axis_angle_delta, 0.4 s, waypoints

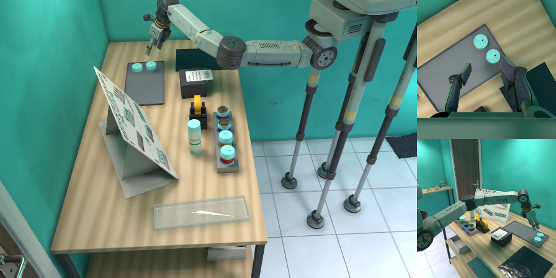R 780 -444 136, 27 -33 -90, -76 -65 0, 62. Base. Camera 1074 1052 1031, -25 -67 -70, -93 36 -2

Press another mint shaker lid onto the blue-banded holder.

position: 0.9 -4.6 -4.3; rotation: -0.12 -0.11 -0.99 3.0
base: 0.0 0.0 0.0
